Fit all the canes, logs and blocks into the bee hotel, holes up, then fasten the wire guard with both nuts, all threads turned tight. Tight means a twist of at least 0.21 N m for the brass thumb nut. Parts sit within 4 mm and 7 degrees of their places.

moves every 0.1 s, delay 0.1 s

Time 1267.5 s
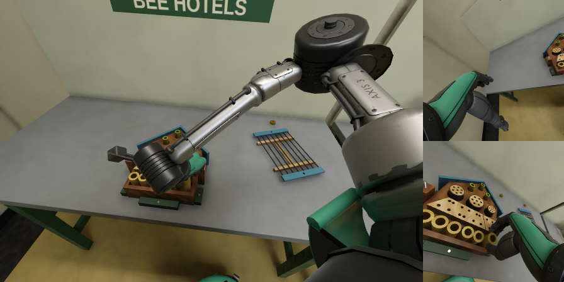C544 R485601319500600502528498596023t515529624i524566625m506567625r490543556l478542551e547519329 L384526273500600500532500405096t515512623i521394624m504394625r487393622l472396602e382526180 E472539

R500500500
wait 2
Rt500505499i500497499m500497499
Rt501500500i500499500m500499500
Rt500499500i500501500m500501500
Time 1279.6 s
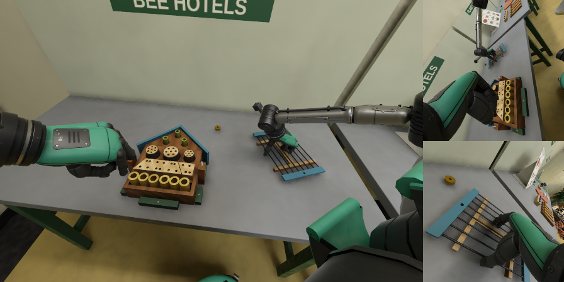C544 R571621368503600501596497526086t515497624i524599625m506597625r490543556l478541551e600534308 L461571303503596529407513467000t522456580i517452625m506457574r490459566l478461560e380538222 E472539

L546539517506525508500e525516549
L535547512506522507500e523518536
L521549507505516506500e517519521
L508546502503509503500e509519507
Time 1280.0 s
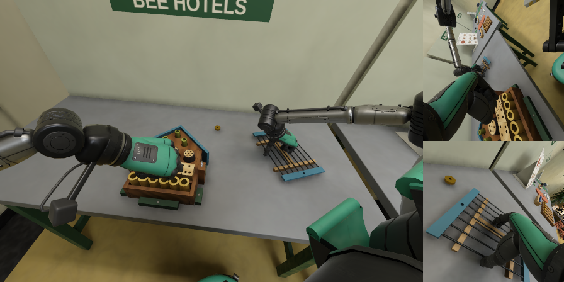C544 R571621368503600501596497526086t515497624i524599625m506597625r490543556l478541551e600534308 L479586310504594535400503503000t522456580i517452625m506457574r490459566l478461560e389545242 E472539

L501534500
Rt502512502 L499521499
R500499500 L499510499
L499505500
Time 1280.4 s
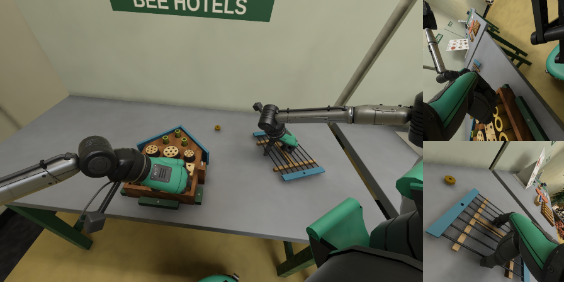C544 R571621368503600501596497526086t515496624i524599625m506597625r490543556l478541551e600534308 L482601311504593537401500511000t522456580i517452625m506457574r490459566l478461560e392551244 E472539

hold
L500501500
hold
hold
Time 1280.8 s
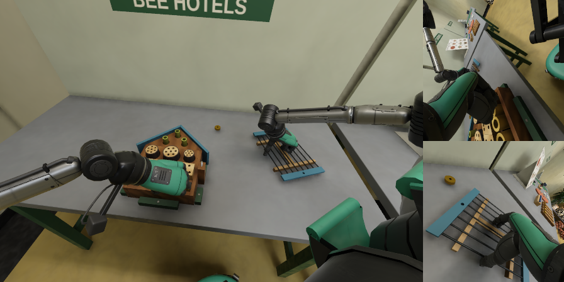C544 R571621368503600501596497526087t516496625i524599625m506597625r490543556l478541551e600534308 L481602311504593537401500510000t522456580i517452625m506457574r490459566l478461560e392552243 E472539

Rt499513501
hold
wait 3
L499499499
hold
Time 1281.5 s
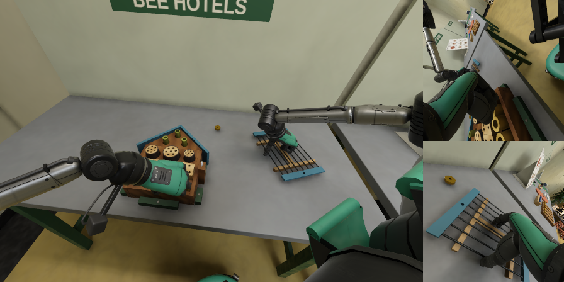C544 R571621368503600501596497526086t515497624i524599625m506597625r490543556l478541551e600534308 L481602311504593537401500510000t522456580i517452625m506457574r490459566l478461560e392552243 E472539

hold
hold
L502506502
L503511504
L502510505
